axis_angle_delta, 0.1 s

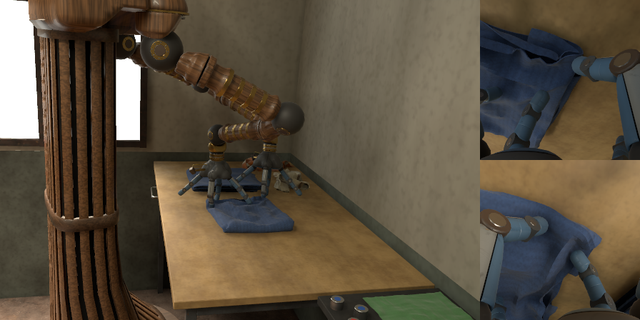R 416 7 825, 0 0 -100, 65 76 0, 50, tips 0 -34 179, 146 0 158, 0 35 179, -146 0 157. L 635 -37 851, -13 -16 -98, 63 74 -21, 50, tips 0 35 179, 146 0 158, 0 -35 178, -146 0 158. Base. Camera -386 -1558 1484, 49 83 -26, 87 -49 7

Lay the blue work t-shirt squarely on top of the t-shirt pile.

right position: 0.0 0.0 -0.2; rotation: 0.83 -0.51 -0.23 0.3; gripper: 5.2; thumb: 0.0 -0.1 0.1; index: 0.0 0.0 0.0; middle: -0.1 0.0 0.1; ring: 0.0 0.0 0.1
left position: -0.3 -0.5 0.2; rotation: 0.79 -0.61 0.00 2.1; gripper: 5.0; thumb: 0.0 0.1 0.0; index: -0.1 0.0 0.0; middle: 0.0 0.0 0.0; ring: 0.0 0.0 0.0
base: 0.0 0.0 0.0
